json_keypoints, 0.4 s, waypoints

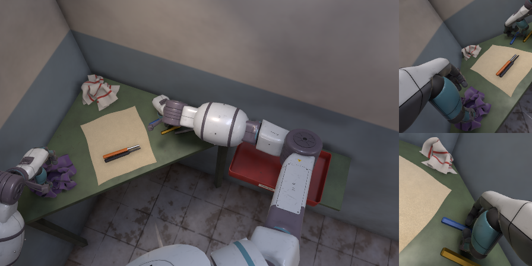R 799 -203 5, 1 0 -100, 100 2 1, 2, tips 25 42 132, 27 74 133, 9 54 86. L 653 240 184, 0 0 -100, -94 34 0, 60, tips 21 -18 153, 30 -98 155, 6 -99 154. Base. Camera 111 -87 1286, 40 -16 -90, -38 -92 0
{"right": {"points": [797.9, -202.8, 124.6, 788.1, -203.4, 4.5, 809.9, -202.9, 4.7], "thumb": [24.6, 42.1, 131.6], "index": [26.9, 74.2, 133.3], "middle": [8.9, 54.4, 86.0]}, "left": {"points": [653.0, 240.0, 304.2, 615.3, 253.9, 184.3, 690.5, 226.8, 184.2], "thumb": [21.5, -18.1, 153.2], "index": [29.6, -98.0, 154.5], "middle": [6.0, -98.7, 154.5]}, "base": [0.0, 0.0, 0.000]}

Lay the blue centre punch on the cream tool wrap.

{"right": {"points": [797.8, -202.4, 116.1, 785.1, -203.0, -4.1, 813.0, -202.4, -3.8], "thumb": [23.7, 37.5, 133.4], "index": [25.8, 78.0, 135.2], "middle": [8.8, 54.6, 92.6]}, "left": {"points": [652.7, 240.0, 304.3, 615.2, 253.6, 184.3, 690.5, 227.2, 184.3], "thumb": [21.3, -18.8, 153.2], "index": [29.7, -98.5, 154.5], "middle": [5.9, -99.8, 154.4]}, "base": [-0.1, 0.1, 0.000]}
